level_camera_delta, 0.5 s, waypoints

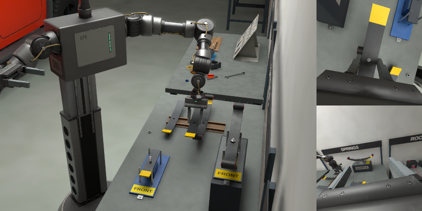R -449 594 1268, 98 7 -18, -17 -6 -98, 110. L 183 1022 1669, -8 94 -33, -97 0 24, 46. Camera 1169, 0 49 87, 100 0 0

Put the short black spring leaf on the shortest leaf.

R499501501500500500500 L360486349499502501490
